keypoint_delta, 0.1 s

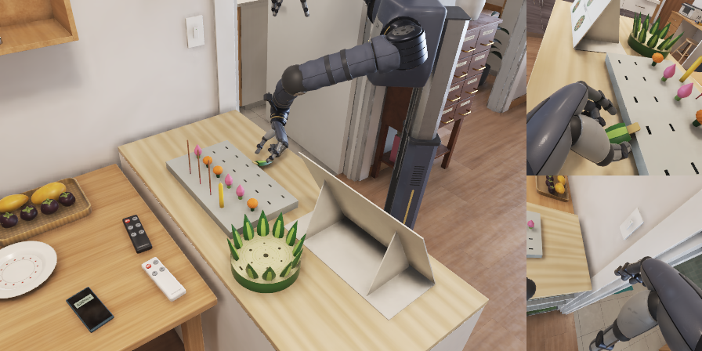R 109 504 1663, 0 100 0, -100 0 6, 96, tips 15 -12 123, 21 106 124, 4 106 125, -13 107 122, -28 104 102. L 15 908 1330, -63 62 -47, -63 -5 78, 29, tips 15 -16 124, 15 -77 126, 6 -44 74, -10 -40 66, -21 -39 60. Base. Camera 959, 1 60 80, 100 -2 0

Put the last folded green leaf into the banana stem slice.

R500500500 L499502500498501503504501496t500500500i500500500m500500500r500500500l500501500 B500500500
